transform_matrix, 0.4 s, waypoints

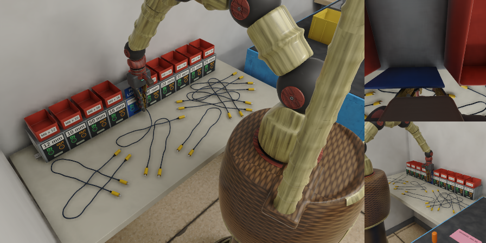R 689 -130 53, -1 0 -100, -21 -98 0, 11. Base. Camera -44 602 883, 43 -60 -68, -82 -57 -2
matrix: 0.978 -0.208 -0.012 0.689 -0.208 -0.978 0.000 -0.130 -0.012 0.003 -1.000 0.053; gripper: 0.011
base: 0.000 0.000 0.000

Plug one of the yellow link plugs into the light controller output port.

matrix: 0.978 -0.208 -0.002 0.690 -0.208 -0.978 -0.003 -0.130 -0.001 0.003 -1.000 0.053; gripper: 0.026
base: 0.001 0.000 0.000
